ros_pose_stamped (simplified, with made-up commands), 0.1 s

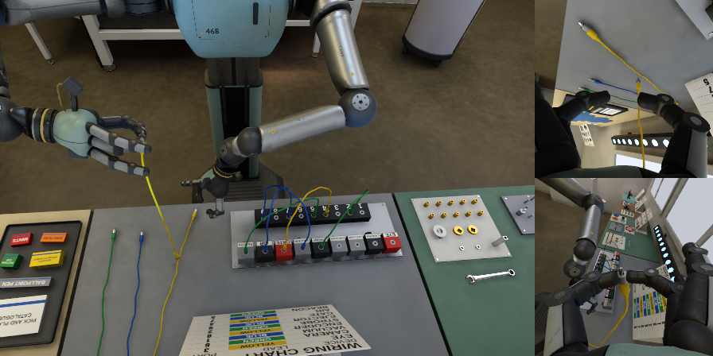R 549 -178 574, 0 97 -25, 94 9 34, 6, tips 0 -15 128, 23 79 145, 0 9 130, -23 77 145. L 467 -117 147, 25 -43 -86, 86 50 0, 32, tips 0 26 129, 23 -102 129, 0 -24 130, -23 -103 129. Base. Camera 974 -15 1049, -56 10 -83, 10 99 5
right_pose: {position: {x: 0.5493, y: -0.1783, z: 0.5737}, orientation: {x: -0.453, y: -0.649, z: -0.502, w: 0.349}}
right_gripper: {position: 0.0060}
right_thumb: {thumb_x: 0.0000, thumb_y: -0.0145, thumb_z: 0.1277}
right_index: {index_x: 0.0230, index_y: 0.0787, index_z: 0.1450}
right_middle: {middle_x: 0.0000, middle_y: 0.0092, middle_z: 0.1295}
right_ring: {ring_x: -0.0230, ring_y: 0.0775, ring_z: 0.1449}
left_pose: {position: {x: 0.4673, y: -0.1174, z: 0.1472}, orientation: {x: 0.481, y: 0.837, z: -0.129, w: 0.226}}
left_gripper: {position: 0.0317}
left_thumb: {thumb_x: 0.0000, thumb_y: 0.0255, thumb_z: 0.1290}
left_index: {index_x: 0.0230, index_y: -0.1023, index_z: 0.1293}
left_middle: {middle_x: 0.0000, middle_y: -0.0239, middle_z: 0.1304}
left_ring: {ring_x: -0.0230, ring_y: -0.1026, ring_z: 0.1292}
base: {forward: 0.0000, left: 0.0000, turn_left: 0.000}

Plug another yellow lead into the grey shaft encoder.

right_pose: {position: {x: 0.5401, y: -0.1765, z: 0.5737}, orientation: {x: -0.453, y: -0.649, z: -0.501, w: 0.349}}
right_gripper: {position: 0.0000}
right_thumb: {thumb_x: 0.0000, thumb_y: 0.0004, thumb_z: 0.1179}
right_index: {index_x: 0.0230, index_y: 0.0784, index_z: 0.1451}
right_middle: {middle_x: 0.0000, middle_y: -0.0152, middle_z: 0.1117}
right_ring: {ring_x: -0.0230, ring_y: 0.0772, ring_z: 0.1450}
left_pose: {position: {x: 0.4672, y: -0.1174, z: 0.1472}, orientation: {x: 0.481, y: 0.837, z: -0.129, w: 0.226}}
left_gripper: {position: 0.0320}
left_thumb: {thumb_x: 0.0000, thumb_y: 0.0258, thumb_z: 0.1290}
left_index: {index_x: 0.0230, index_y: -0.1025, index_z: 0.1291}
left_middle: {middle_x: 0.0000, middle_y: -0.0240, middle_z: 0.1303}
left_ring: {ring_x: -0.0230, ring_y: -0.1027, ring_z: 0.1294}
base: {forward: -0.0001, left: 0.0000, turn_left: 0.000}
